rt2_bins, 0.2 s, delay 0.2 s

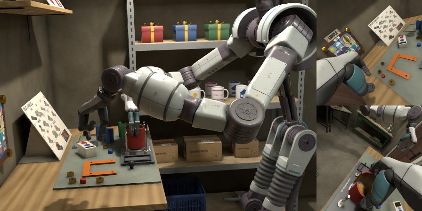R 644 -100 130, 0 0 -100, -1 100 0, 86, tips 22 4 154, 34 112 155, 9 109 155. L 794 294 219, 0 0 -100, -90 44 0, 14, tips 21 -34 153, 23 -83 155, 9 -54 92. Base. Camera 656 1652 623, -7 -97 -22, -100 8 -3

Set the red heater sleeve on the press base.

0 128 129 124 128 126 126 102 128 128 128 128 128 128 128 128 128 128 128 128 128 128 128 224 128 128 128 128 128 128 128 128 128 128 128 128
